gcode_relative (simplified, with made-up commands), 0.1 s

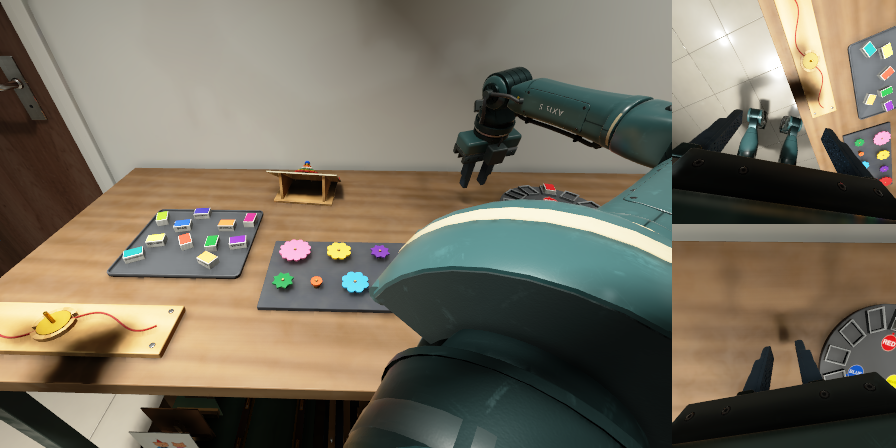R 188 -743 61, 8 -22 -97, -69 -72 11, 31. L 462 4 225, 0 0 -100, 0 -100 0, 110. Base. Head -54 37. Camera 81 -70 393, 47 -65 -60, -81 -59 0

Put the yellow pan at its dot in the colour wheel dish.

T1 G91 G1 X17.7 Y17.2 Z-0.3 A0.1 B0.7 C3.1 S31.2
